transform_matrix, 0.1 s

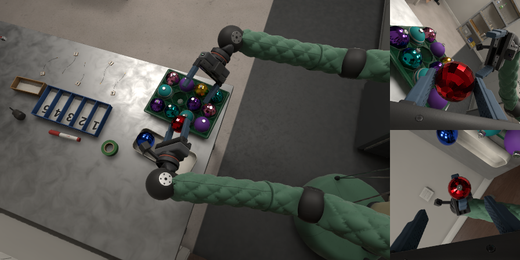R 951 13 198, 17 96 -24, -70 -6 -71, 89. L 960 134 168, 23 -93 -29, -71 -37 60, 59. Camera 761 349 904, 19 -28 -94, -90 -42 -5
right matrix: 0.692 -0.703 0.167 0.951 -0.287 -0.055 0.956 0.013 -0.663 -0.710 -0.239 0.198; gripper: 0.089
left matrix: 0.666 -0.708 0.234 0.960 -0.068 -0.370 -0.927 0.134 0.743 0.602 -0.294 0.168; gripper: 0.059

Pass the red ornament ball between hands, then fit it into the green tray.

right matrix: 0.706 -0.691 0.158 0.956 -0.289 -0.077 0.954 0.027 -0.647 -0.719 -0.254 0.193; gripper: 0.087
left matrix: 0.682 -0.694 0.228 0.967 -0.007 -0.319 -0.948 0.119 0.731 0.645 -0.223 0.172; gripper: 0.056
